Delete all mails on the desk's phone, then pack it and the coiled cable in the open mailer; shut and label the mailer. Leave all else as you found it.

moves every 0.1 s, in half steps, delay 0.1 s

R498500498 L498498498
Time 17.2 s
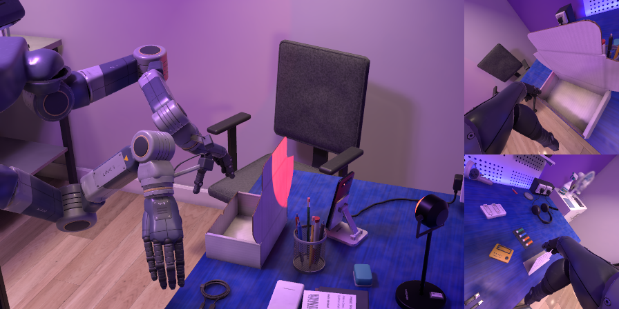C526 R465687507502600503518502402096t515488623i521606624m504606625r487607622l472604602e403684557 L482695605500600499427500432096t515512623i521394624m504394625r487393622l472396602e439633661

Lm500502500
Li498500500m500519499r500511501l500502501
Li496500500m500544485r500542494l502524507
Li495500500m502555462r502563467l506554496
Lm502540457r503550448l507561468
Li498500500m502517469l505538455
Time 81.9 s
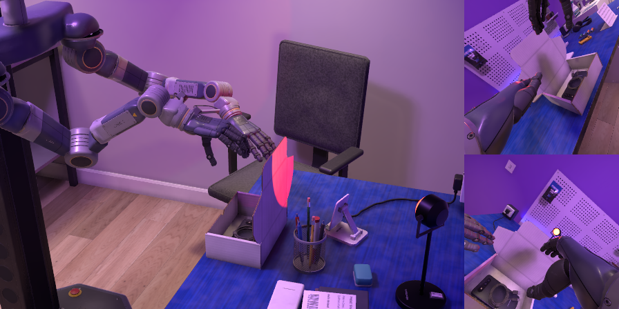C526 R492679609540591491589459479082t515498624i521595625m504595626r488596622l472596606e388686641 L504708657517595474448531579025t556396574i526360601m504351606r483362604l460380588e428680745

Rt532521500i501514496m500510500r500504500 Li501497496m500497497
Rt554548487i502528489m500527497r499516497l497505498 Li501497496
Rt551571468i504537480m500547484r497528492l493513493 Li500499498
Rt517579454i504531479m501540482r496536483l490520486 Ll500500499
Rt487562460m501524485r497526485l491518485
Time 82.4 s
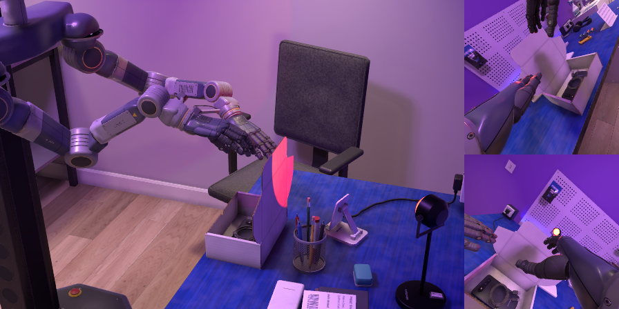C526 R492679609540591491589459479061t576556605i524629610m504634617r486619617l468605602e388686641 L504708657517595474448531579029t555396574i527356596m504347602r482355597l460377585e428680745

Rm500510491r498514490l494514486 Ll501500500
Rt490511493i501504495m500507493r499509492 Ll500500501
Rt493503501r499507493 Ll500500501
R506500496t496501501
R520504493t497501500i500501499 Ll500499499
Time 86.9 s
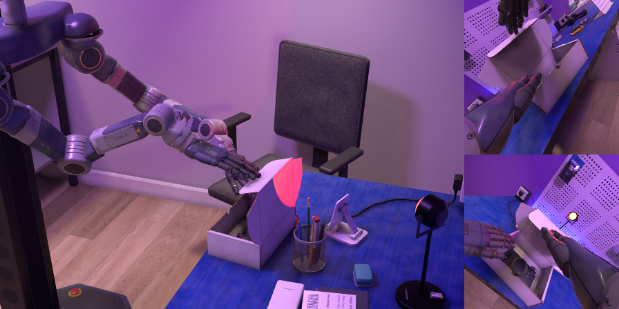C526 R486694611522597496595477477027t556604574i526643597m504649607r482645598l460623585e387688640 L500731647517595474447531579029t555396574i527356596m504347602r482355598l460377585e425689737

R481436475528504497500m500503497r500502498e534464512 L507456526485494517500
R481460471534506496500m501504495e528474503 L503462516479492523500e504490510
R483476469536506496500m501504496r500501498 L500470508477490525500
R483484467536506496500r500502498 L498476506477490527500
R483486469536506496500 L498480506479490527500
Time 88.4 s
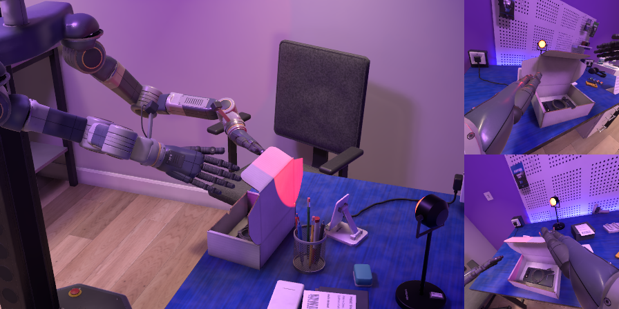C526 R477677591540557572587502451030t556604574i526643597m504653602r483645597l460623585e405672633 L500711652474560424412518544029t555396574i527356596m504347602r482355598l460377585e421691738

R498500466536506494500 L498482502477490525500
R502502464536506496500 L500480502477490525500e496504498
R502504464536506496500 L502478500479490525500
R504506464536506496500 L504476500479490525500
R504506462534506496500e520482467 L508474498477492525500
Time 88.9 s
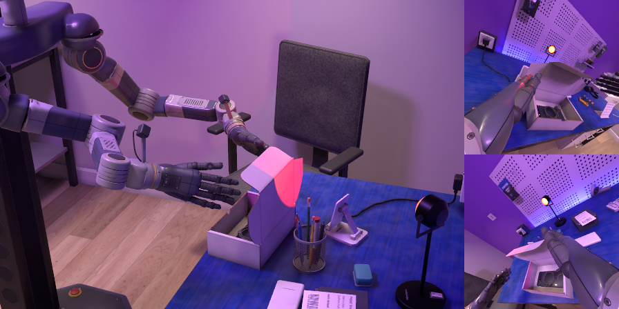C526 R478677581547524585584517449030t556604574i526643597m504653602r483646597l460623585e410669624 L501704652471533410405502532029t555396574i527356596m504347602r482355598l460377585e419693737

R506506462534506496500 L512470497477492527500
R506506464536506494500 L522464495479490527500
R506506464536508494500 L534458492479490525500
R512506464536508496500 L541454488477490525500
R522508465534506496500 L543452488477490525500
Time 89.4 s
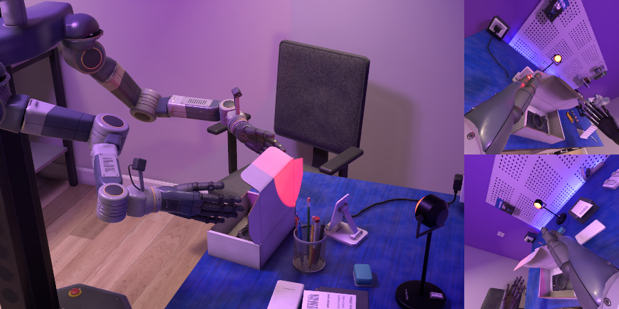C526 R480678572552495585583528451030t556604574i526643597m504653602r483646597l460623585e414665615 L507694651473508404404485526029t555396574i527356596m504347602r482355598l460377585e424692734

R533510473526504497500 L543452490479490525500e533480489
R543510486514502499500 L541452490479490525500e531478489
R534506498 L535458490481490521500e525484487
R514502501 L526468491485492517500e521490489
L516478495489494512500e514494493
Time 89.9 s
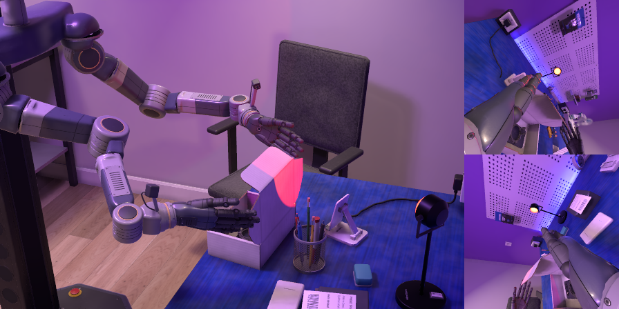C526 R489680567553480582582534455030t556604574i526643597m504653602r483646597l460623585e415664609 L519681648482484403408468522029t555396574i527356596m504347602r482355598l460377585e431688732

hold
hold
hold
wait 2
L496498502
hold
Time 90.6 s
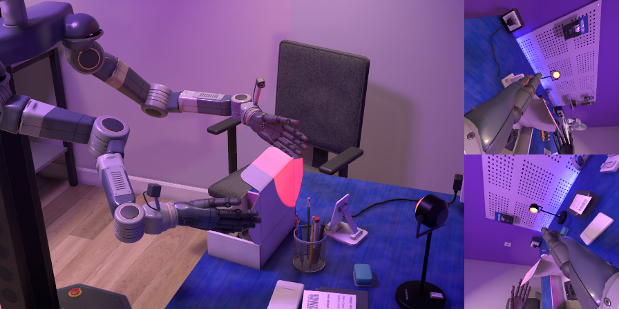C526 R489680568554480582582534454030t556604574i526643597m504653602r483646597l460623585e415664609 L521679647485481403408466521029t555396574i527356596m504347602r482355598l460377585e431687732

hold
hold
B504500500
B513500500
B522500500
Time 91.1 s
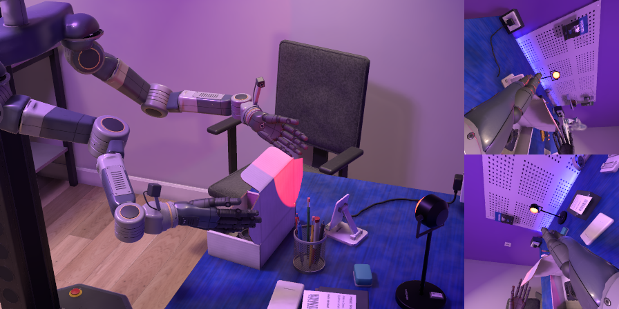C526 R491679567554480582582534454030t556604574i526643597m504653602r483646597l460623585e417664608 L522679647485480403408466521029t555396574i527356596m504347602r482355598l460377585e433687731

L504504496 B524500500
B518500500
hold
hold
hold
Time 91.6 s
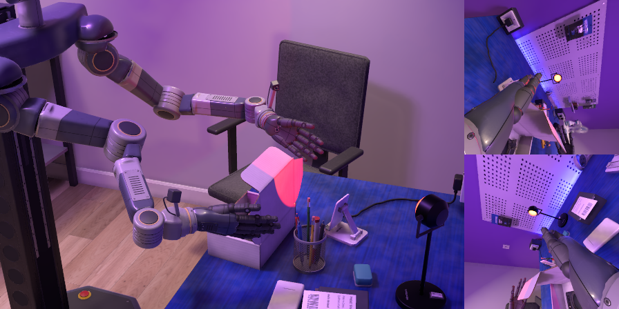C526 R499680564554480582582534454030t556604574i526643597m504653602r483646597l460623585e424664606 L530680644485481403408466521029t555396574i527356596m504347602r482355598l460377585e440688728

hold
hold
hold
hold
hold
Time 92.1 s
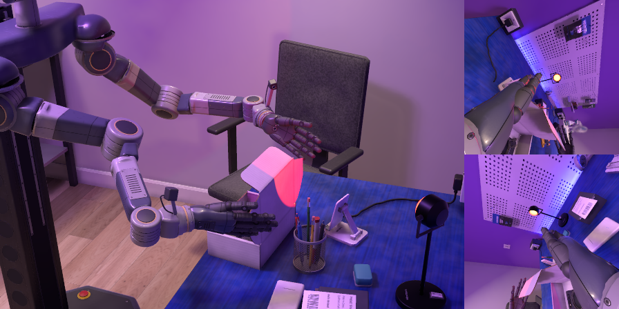C526 R499680564554480582582534454030t556604574i526643597m504653602r483646597l460623585e424664606 L530680644485481403408466521029t555396574i527356596m504347602r482355598l460377585e440687728

hold
R498498500
L507504488500506500500
R498500498 L523510469502518500500
R508506504500506500500 L536514452502522498500
